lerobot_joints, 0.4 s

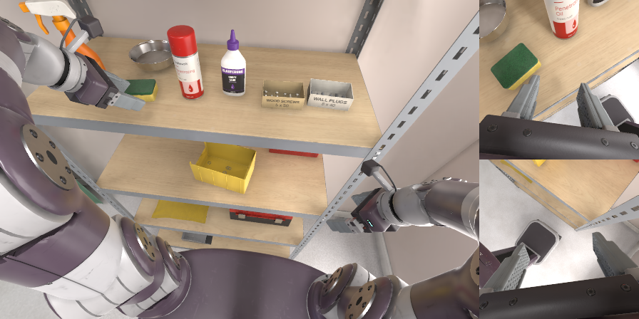R joints 35 -18 14 144 36 43 71, 265 -223 317, 27 29 -92, 73 -69 0, 94. L joints 42 -7 1 108 -141 -65 -100, 392 313 519, 59 -25 -77, -63 -74 -24, 56. Torso joints 919. Camera 13 10 838, 59 8 -81, 13 -99 0
{"right_j1.pos": 34.9, "right_j2.pos": -17.8, "right_j3.pos": 13.7, "right_j4.pos": 144.0, "right_j5.pos": 35.9, "right_j6.pos": 42.5, "right_j7.pos": 71.0, "right_grip.pos": 100, "left_j1.pos": 41.8, "left_j2.pos": -7.4, "left_j3.pos": 1.1, "left_j4.pos": 108.1, "left_j5.pos": -140.5, "left_j6.pos": -64.8, "left_j7.pos": -99.8, "left_grip.pos": 60, "t1.pos": 918.9}

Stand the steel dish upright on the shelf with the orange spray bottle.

{"right_j1.pos": 34.9, "right_j2.pos": -17.9, "right_j3.pos": 13.7, "right_j4.pos": 144.0, "right_j5.pos": 36.0, "right_j6.pos": 42.5, "right_j7.pos": 71.0, "right_grip.pos": 100, "left_j1.pos": 57.5, "left_j2.pos": -17.8, "left_j3.pos": 1.8, "left_j4.pos": 117.8, "left_j5.pos": -138.6, "left_j6.pos": -77.0, "left_j7.pos": -111.1, "left_grip.pos": 100, "t1.pos": 918.9}
